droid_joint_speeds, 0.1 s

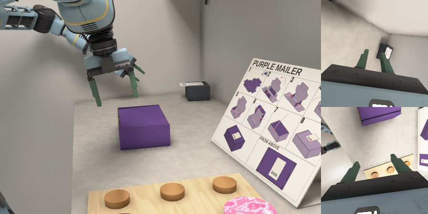R joints 120 49 -117 122 -96 71 -5, 414 -226 199, 17 -3 -98, 96 -21 17, 90. L joints 102 48 -126 71 37 -26 -19, 676 460 133, 77 16 -62, 64 -11 76, 34. Torso joints 505. Base. Camera 242 -1061 397, 32 91 -26, 94 -34 -4

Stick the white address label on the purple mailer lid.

[0.00, -0.02, 0.00, -0.02, 0.01, 0.00, 0.00, 0.18, -0.01, -0.01, -0.01, -0.03, 0.02, 0.02, -0.01, 0.69, 0.000, 0.004, 0.004, -0.01]
